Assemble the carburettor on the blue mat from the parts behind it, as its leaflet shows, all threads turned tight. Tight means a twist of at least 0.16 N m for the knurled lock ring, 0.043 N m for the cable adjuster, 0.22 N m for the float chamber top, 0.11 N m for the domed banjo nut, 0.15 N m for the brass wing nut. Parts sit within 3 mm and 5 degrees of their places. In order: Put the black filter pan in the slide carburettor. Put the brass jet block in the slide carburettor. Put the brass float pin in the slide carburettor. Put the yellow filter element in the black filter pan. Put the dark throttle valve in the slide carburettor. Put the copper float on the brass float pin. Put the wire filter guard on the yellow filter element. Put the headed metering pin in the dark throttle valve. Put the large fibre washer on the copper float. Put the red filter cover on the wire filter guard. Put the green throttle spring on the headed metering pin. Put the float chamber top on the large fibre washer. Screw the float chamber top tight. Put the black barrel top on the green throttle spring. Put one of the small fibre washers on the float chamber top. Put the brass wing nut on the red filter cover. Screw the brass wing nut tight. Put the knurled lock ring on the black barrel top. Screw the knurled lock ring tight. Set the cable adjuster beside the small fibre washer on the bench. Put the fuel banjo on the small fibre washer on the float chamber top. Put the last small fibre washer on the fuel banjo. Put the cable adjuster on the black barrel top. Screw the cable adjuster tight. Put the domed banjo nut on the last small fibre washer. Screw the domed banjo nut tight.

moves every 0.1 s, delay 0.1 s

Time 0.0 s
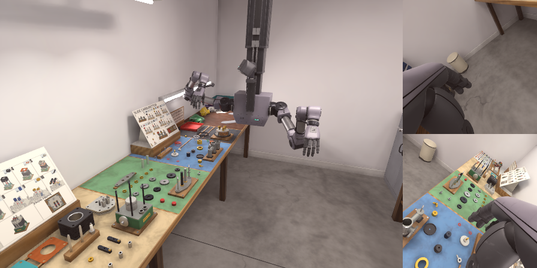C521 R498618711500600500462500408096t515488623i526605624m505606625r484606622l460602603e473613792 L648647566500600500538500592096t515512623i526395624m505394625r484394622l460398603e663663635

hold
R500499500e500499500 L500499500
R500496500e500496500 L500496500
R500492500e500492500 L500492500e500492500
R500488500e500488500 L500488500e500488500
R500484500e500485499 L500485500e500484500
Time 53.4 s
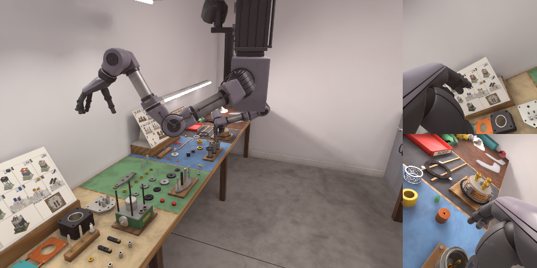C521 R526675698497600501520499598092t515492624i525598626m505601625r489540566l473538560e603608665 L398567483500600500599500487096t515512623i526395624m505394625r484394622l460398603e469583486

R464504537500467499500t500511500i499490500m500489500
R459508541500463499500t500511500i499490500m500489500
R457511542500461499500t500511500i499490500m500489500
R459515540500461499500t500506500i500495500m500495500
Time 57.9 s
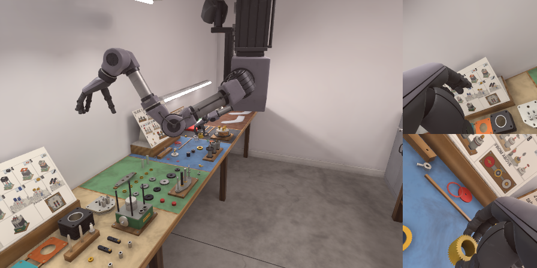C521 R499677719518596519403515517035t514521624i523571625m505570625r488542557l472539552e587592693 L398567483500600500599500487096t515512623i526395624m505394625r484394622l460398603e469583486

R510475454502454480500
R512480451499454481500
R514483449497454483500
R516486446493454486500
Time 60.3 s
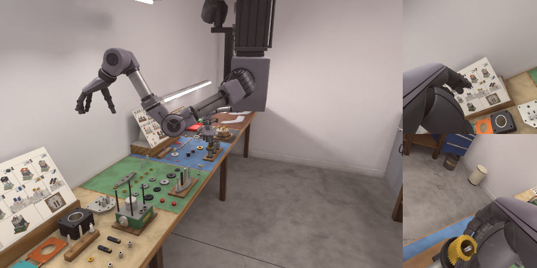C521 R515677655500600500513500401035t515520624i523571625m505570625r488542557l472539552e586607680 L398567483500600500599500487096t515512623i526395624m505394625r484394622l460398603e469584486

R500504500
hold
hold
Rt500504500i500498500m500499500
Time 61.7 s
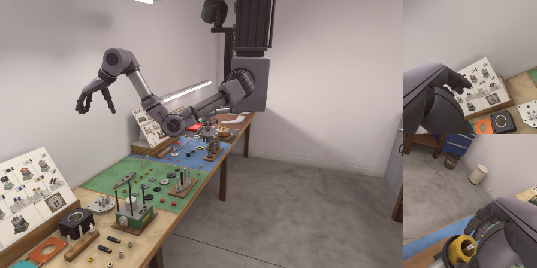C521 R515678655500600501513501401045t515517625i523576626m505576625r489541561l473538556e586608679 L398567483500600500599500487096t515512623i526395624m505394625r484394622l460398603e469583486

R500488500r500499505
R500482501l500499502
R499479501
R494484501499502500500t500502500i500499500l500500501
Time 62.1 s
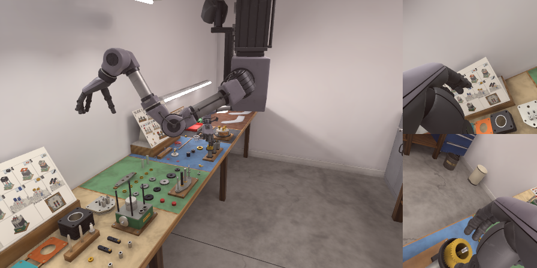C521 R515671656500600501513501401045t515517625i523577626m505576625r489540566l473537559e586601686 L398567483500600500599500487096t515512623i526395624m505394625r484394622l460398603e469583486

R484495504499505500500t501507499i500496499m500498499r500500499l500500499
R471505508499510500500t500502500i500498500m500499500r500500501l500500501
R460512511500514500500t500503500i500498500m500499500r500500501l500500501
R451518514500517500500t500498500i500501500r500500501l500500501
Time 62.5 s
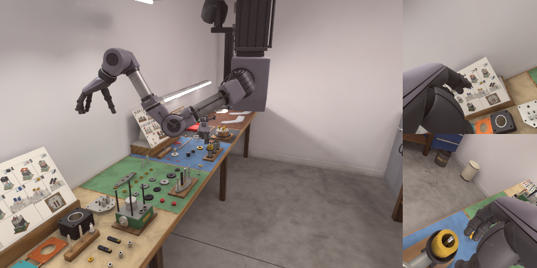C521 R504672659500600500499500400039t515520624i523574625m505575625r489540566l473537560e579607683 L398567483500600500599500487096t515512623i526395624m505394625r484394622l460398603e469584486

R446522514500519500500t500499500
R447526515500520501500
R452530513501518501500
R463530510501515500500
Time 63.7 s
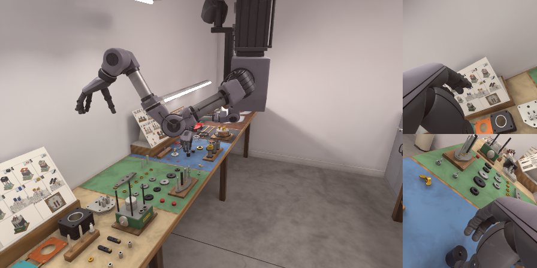C521 R476692667500600500462500407040t515520624i523575625m505575625r489540566l473537560e555624666 L398567483500600500599500487096t515512623i526395624m505394625r484394622l460398603e469583486

R499514500
R499510500
R500505500501500500500
R501502500
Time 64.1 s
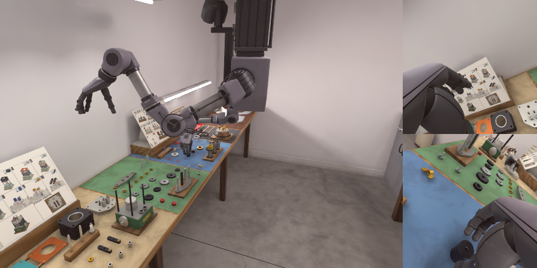C521 R476697667500600500462500407040t515520624i523575625m505575625r489540566l473537560e553625664 L398567483500600500599500487096t515512623i526395624m505394625r484394622l460398603e469583486

hold
Rt500502500i500499500m500499500
Rt500505500i500496500m500496500
hold
Rt500504500i500496500m500496500
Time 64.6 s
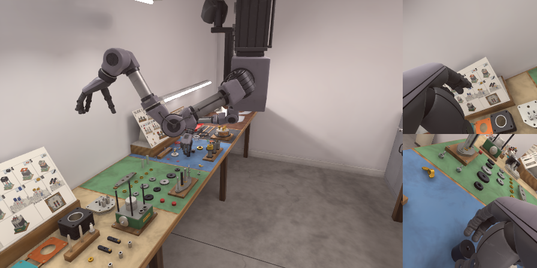C521 R476697667500600500462500407033t515523624i523572625m505572625r489540566l473537560e553625664 L398567483500600500599500487096t515512623i526395624m505394625r484394622l460398603e469583486

Rt500504500i500496500m500496500
Rt500504500i500496500m500496500
Rt500504500i500496500m500496500
Rt500504500i500496500m500496500
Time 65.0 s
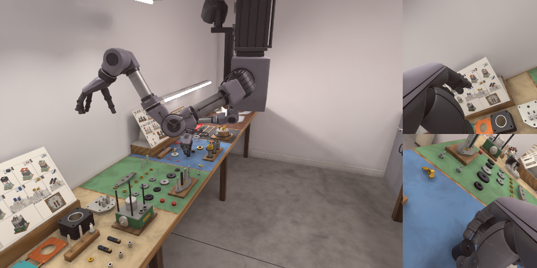C521 R476697667500600500462500407025t515528624i522567625m505567625r489540566l473537560e553625664 L398567483500600500599500487096t515512623i526395624m505394625r484394622l460398603e469583486

Rt500504500i500496500m500496500
Rt500501500i500499500m500501500
Rt500506498i500499499m500499499r500500498l500500499
Rt501509497i500497499m500497499r500500497l500500497
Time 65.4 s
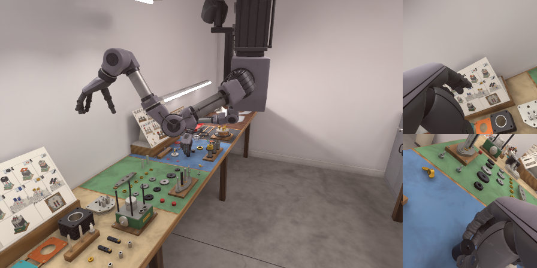C521 R476697667500600500462500407023t515528625i522566625m505567625r489540566l473537560e553625664 L398567483500600500599500487096t515512623i526395624m505394625r484394622l460398603e469583486

Rm500496499r500500497
Ri500495499m500495499r500500497l500500497
Rr500500497l500500498
Rr500500497l500500498
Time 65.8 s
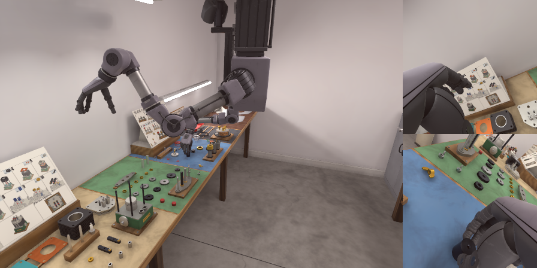C521 R476697667500600500462500407021t515529624i522566625m505566625r489540562l473537556e553625664 L398567483500600500599500487096t515512623i526395624m505394625r484394622l460398603e469583486

Rr500500497l500500498
R500498500
R500490500500498500500r500501497l500501498
R502480501500496500500
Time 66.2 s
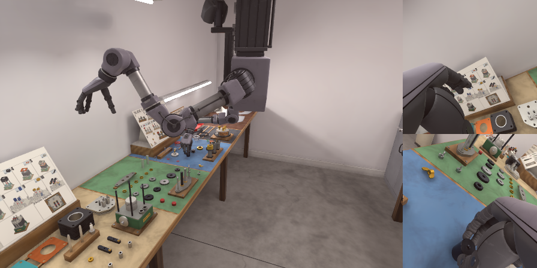C521 R476695667500600500463500407021t515529624i522566625m505565625r489540559l473538554e554624664 L398567483500600500599500487096t515512623i526395624m505394625r484394622l460398603e469584486

R509467502500490500500
R518458503500483500500r500501499l500501498
R533457506500476500500
R547460509499469500500
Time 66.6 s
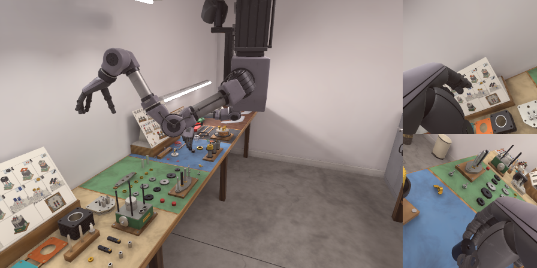C521 R483679668499600501485501401021t515529624i522566625m505565625r488542557l473539552e561618674 L398567483500600500599500487096t515512623i526395624m505394625r484394622l460398603e469583486

R558469511499465499500r500501499l500501499
R560478511499464499500
R561488510499465499500
R559495510499467499500
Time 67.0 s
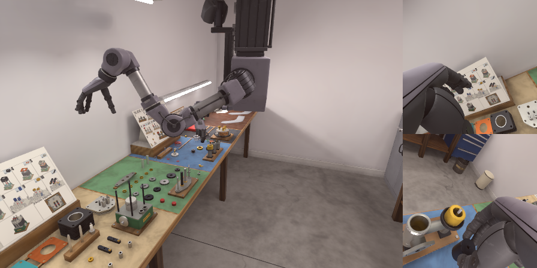C521 R508669673499600500536501407021t515529624i522566625m505565625r488543556l472540551e574602690 L398567483500600500599500487096t515512623i526395624m505394625r484394622l460398603e469583486

R547501508500473499500
R530505506500482499500
R514504502499491499500
R504501501
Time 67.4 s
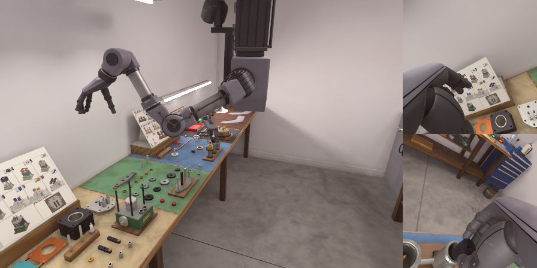C521 R523670675500600500561500421021t515529624i522566625m505565625r488543556l472540551e580596693 L398567483500600500599500487096t515512623i526395624m505394625r484394622l460398603e469583486

R500500501500500500500
hold
hold
R501503499
R501507498
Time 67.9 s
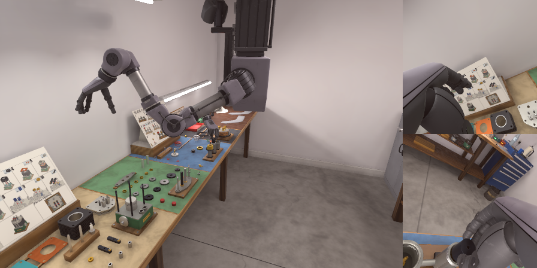C521 R523670675500600500561500421021t515529624i522566625m505565625r488543556l472540551e580596692 L398567483500600500599500487096t515512623i526395624m505394625r484394622l460398603e469583486

R500510498
R499510500
R500510500
R501509500
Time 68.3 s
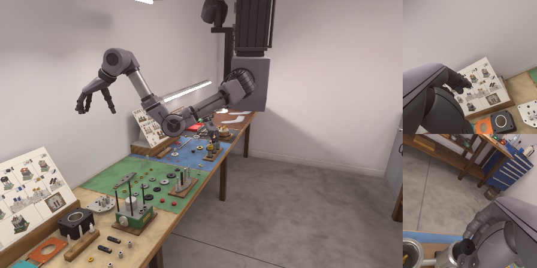C521 R523674675500600500561500421021t515529624i522566625m505565625r488543556l472540551e581602688 L398567483500600500599500487096t515512623i526395624m505394625r484394622l460398603e469584486

R500505499
hold
R500500500
hold
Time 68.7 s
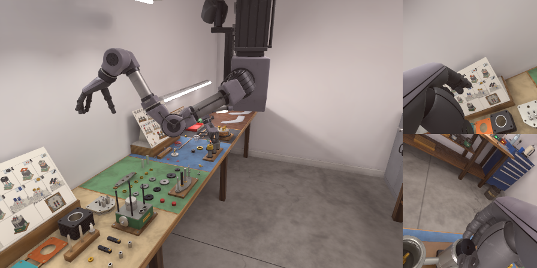C521 R523676674500600500561500421021t515529624i522566625m505565625r488543556l472540551e581603686 L398567483500600500599500487096t515512623i526395624m505394625r484394622l460398603e469584486

Rt501506499i500497499m500497498
Rt500502500i500499500m500499500
Rt500499500i500501500m500501500
hold
Ri500501500m500501500
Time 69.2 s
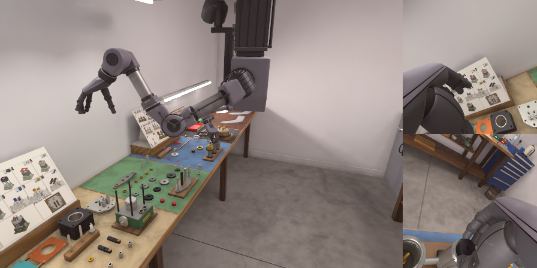C521 R523676674500600500561500421024t515527624i522566625m505566625r488543556l472540551e581603686 L398567483500600500599500487096t515512623i526395624m505394625r484394622l460398603e469583486

Rt500499500i500501500m500502500
Rt500497500i500503500m500504500
Ri500503500
Rm500503500r500499502l500499501
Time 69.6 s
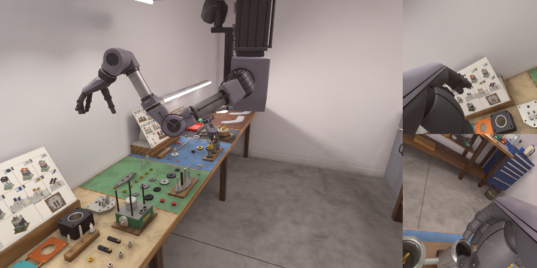C521 R523676674500600500561500421028t515526624i522568625m505569625r488543556l472540551e581603686 L398567483500600500599500487096t515512623i526395624m505394625r484394622l460398603e469583486

Rt500498500i500502500r500499505l500499504
Rr500499505l500499504
R500496500r500499506l500499505
R500491502500501500500t500497500i500502500m500502500r500499505l500499505
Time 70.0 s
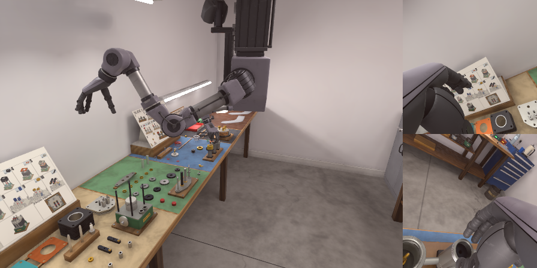C521 R523676674500600500561500421032t515524624i523571625m505571625r488541561l473539554e581603687 L398567483500600500599500487096t515512623i526395624m505394625r484394622l460398603e469584486

R499491511501509500500t500494500i500505500m500505500r500499504
R499495521501519500500t500493500i501507500m500507500
R500499532501530499500r500500501l500500501
R499502541501539499500r500500501
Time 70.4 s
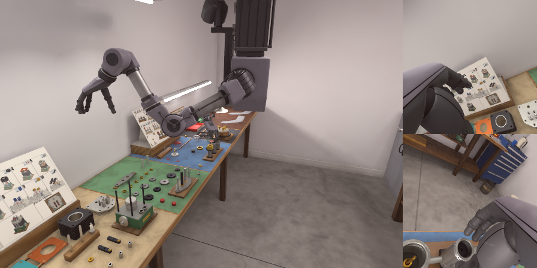C521 R523673680500600501545501411044t515518624i523577625m505577625r489540565l473538559e580586699 L398567483500600500599500487096t515512623i526395624m505394625r484394622l460398603e469583486

R498504544501543499500
R497506545501545499500
R497509546502546500500
R498511544502545501500
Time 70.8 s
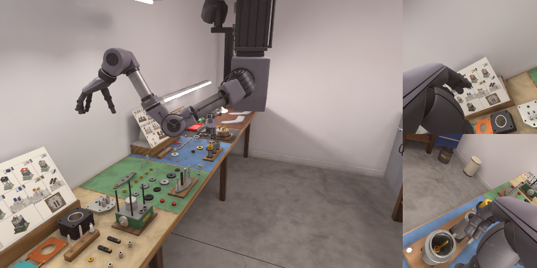C521 R522675699504600501482502402047t515516624i523578625m505578625r489540566l473538559e575568707 L398567483500600500599500487096t515512623i526395624m505394625r484394622l460398603e469583486

R499513542502545501500
R499516540502544501500
R499522537501544502500
R500525531500541503500
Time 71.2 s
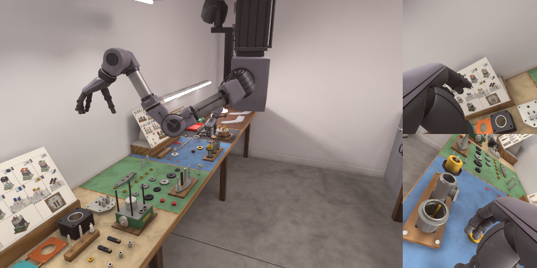C521 R522681717504600502426504433047t515516624i523578625m505578625r489540566l473538559e577570706 L398567483500600500599500487096t515512623i526395624m505394625r484394622l460398603e469583486

R500524519499532503500
R500520509499520502500
R500513503500510502500
hold
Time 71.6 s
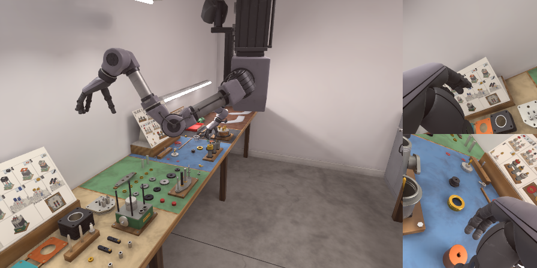C521 R522691724501600499405500469047t515516624i523578625m505578625r489540566l473538559e582580701 L398567483500600500599500487096t515512623i526395624m505394625r484394622l460398603e469584486

R500500500
hold
R500501499
R499508500
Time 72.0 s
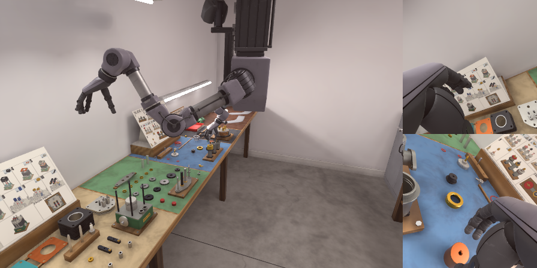C521 R522691724500600500405500470047t515516624i523578625m505578625r489540566l473538559e582580701 L398567483500600500599500487096t515512623i526395624m505394625r484394622l460398603e469584486

R499514500
R499514498
R499510500501500499500
R500506500
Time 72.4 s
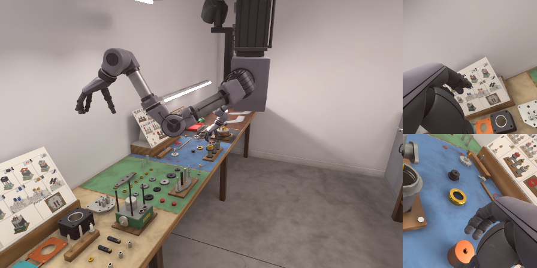C521 R521696724500600500405500470047t515516624i523578625m505578625r489540566l473538559e582587697 L398567483500600500599500487096t515512623i526395624m505394625r484394622l460398603e469584486

R500502500500500500500
hold
Rt500502500i500498500m500499500
Rt500505500i500495500m500495500
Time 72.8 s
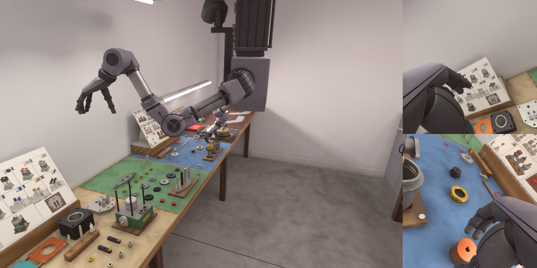C521 R521697724500600500405500469047t515516624i523578625m505578625r489540566l473538559e582588697 L398567483500600500599500487096t515512623i526395624m505394625r484394622l460398603e469583486

hold
Rt500504500i500495500m500495500
Rt500503500i500495500m500495500
Rt500503500i500495500m500495500
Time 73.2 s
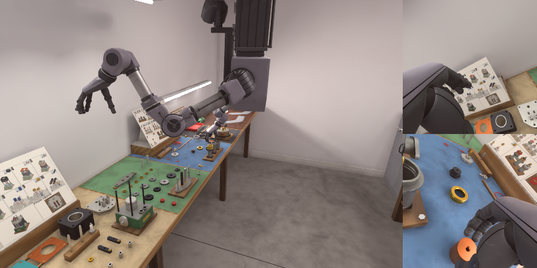C521 R521697724500600500405500469036t515521624i523572625m505573625r489540566l473538559e582588697 L398567483500600500599500487096t515512623i526395624m505394625r484394622l460398603e469583486

Rt500503500i500495500m500495500
Rt500504500i500495500m500495500
Rt500499500i500501500m500498500
Rt500504499i500499499r500500499
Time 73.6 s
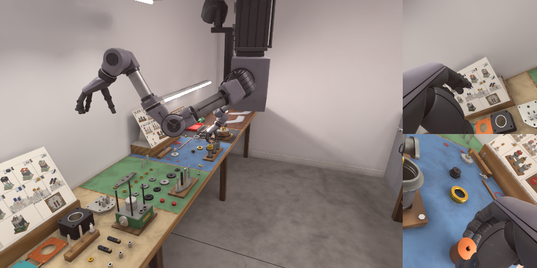C521 R521697724500600500405500469031t515522625i522568626m505567625r489540566l473538559e582588697 L398567483500600500599500487096t515512623i526395624m505394625r484394622l460398603e469583486

Rt501508498i500497499m500498499r500500497l500500497
Rt501507499m500499499
Rt500505500i500497500m500498499r500500497
Rr500500497l500500498
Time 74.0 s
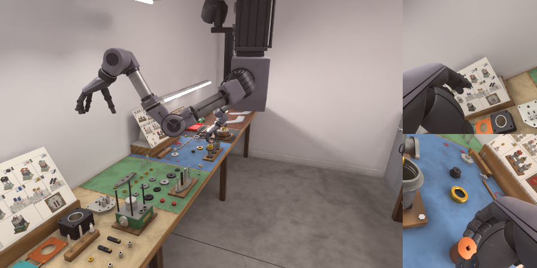C521 R521697724500600500405500469030t515524624i522568625m505568625r489540563l473538556e582588697 L398567483500600500599500487096t515512623i526395624m505394625r484394622l460398603e469583486

hold
R500498500500500499500t501505499r500501498l500501498
R500491499498499496500
R499482498496498491500r500501499
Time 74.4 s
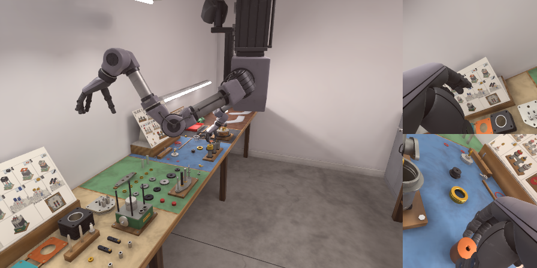C521 R521695724503600499405502469030t515524624i522568626m505568625r488541560l473539554e582586698 L398567483500600500599500487096t515512623i526395624m505394625r484394622l460398603e469584486

R499476493495499481500m500497499r500501499
R499473487494502473500t500506499l500500499
R500475485497507471500t500508499i500495499m500496499r500500499
R501478484503513471500r500500498
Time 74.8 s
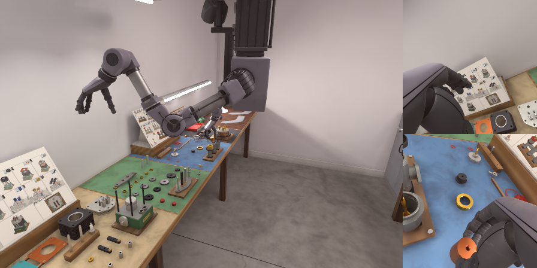C521 R522684719536593491410532471029t515524624i522568626m505568625r488542559l473539553e579578703 L398567483500600500599500487096t515512623i526395624m505394625r484394622l460398603e469583486

R502481481509518472500l500501499
R503483480515522477500t501508498
R504484480521526483500
R505484479525529488500
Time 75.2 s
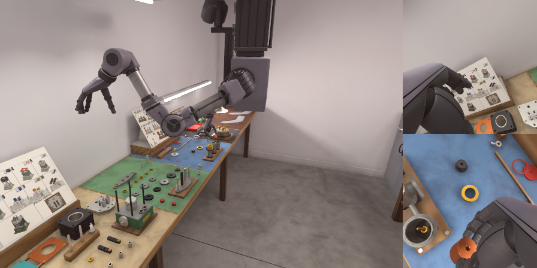C521 R525676711563577492423564508029t515524624i522568625m505568625r488542557l472540552e581578702 L398567483500600500599500487096t515512623i526395624m505394625r484394622l460398603e469583486

R505485479527532497500
R506486480528535504500
R508487482526537510500
R508488482523539515500
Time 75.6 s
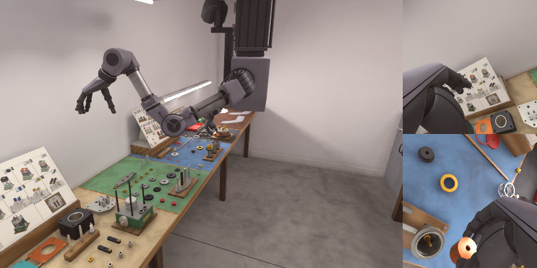C521 R527670702556582492441546566029t515524624i522568625m505568625r488542557l472540552e589583697 L398567483500600500599500487096t515512623i526395624m505394625r484394622l460398603e469584486

R509489485520539519500
R509491486517539521500
R509493487515540522500
R508495487513540522500
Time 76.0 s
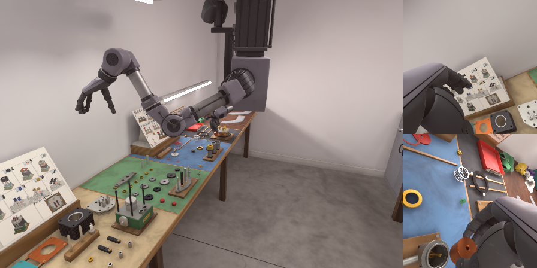C521 R529665696523597493482511598029t515524624i522568625m505568625r488542557l472540552e601593683 L398567483500600500599500487096t515512623i526395624m505394625r484394622l460398603e469583486

R507498489510535519500
R505500491507527515500
R503500496504515508500
hold
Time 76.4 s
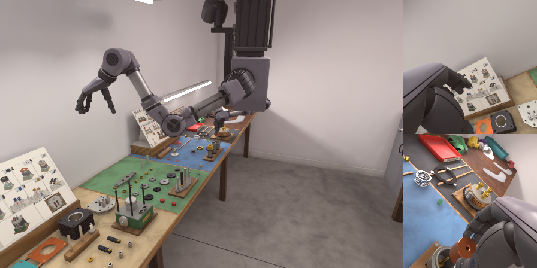C521 R530665692500600500521500598029t515524624i522568625m505568625r488542557l472540552e606603668 L398567483500600500599500487096t515512623i526395624m505394625r484394622l460398603e469584486

hold
hold
hold
R500502500
R499510500
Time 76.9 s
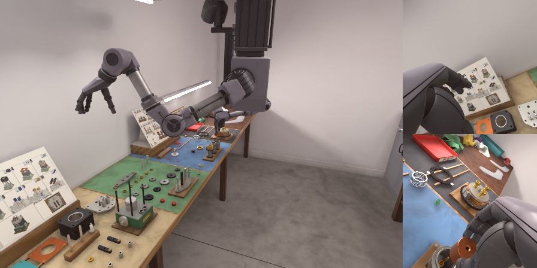C521 R530665692500600500521500598029t515524624i522568625m505568625r488542557l472540552e606604667 L398567483500600500599500487096t515512623i526395624m505394625r484394622l460398603e469583486

R498518501
R498520501
R499518500
R500515500
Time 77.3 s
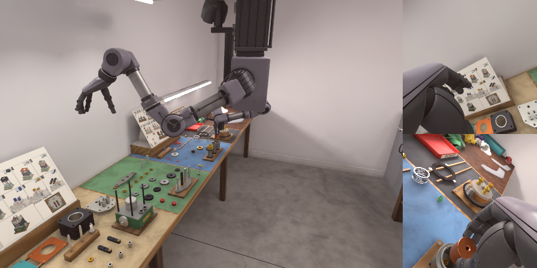C521 R529672693500600500521500598029t515524624i522568625m505568625r488542557l472540552e605610660 L398567483500600500599500487096t515512623i526395624m505394625r484394622l460398603e469584486

R501511500
R501511501
R502514500
R502514500
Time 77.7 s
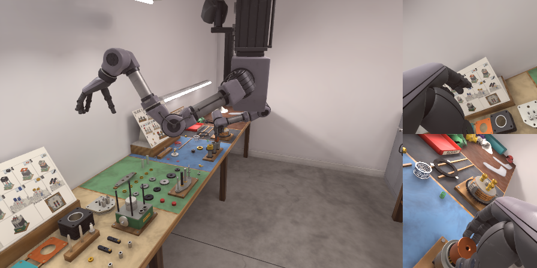C521 R530677693500600500521500598029t515524624i522568625m505568625r488542557l472540552e604612656 L398567483500600500599500487096t515512623i526395624m505394625r484394622l460398603e469584486

R501512500
R500507500
hold
hold
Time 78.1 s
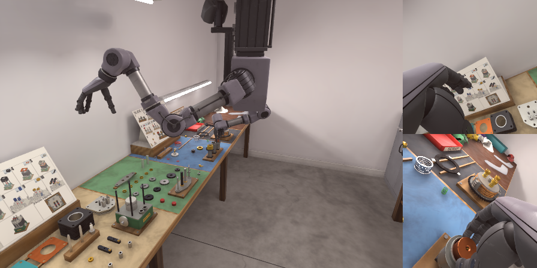C521 R530681693500600500521500598029t515524624i522568625m505567625r488542557l472540552e604613654 L398567483500600500599500487096t515512623i526395624m505394625r484394622l460398603e469583486

Rt501504500i500498500m500498500
Rt500501500i500501500m500501500
Rt500499500
hold
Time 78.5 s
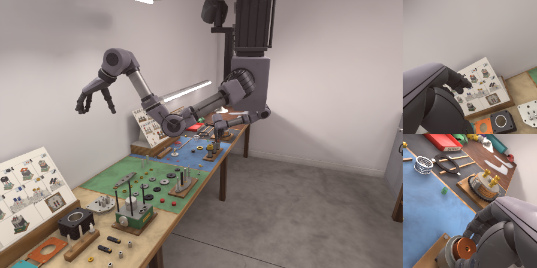C521 R530681693500600500521500598031t515522625i522568625m505568625r488542557l472540552e604613654 L398567483500600500599500487096t515512623i526395624m505394625r484394622l460398603e469584486

Ri500502500m500502500
Rt500499499
Rt500497499i500505500m500505500
Ri501506501m500505501
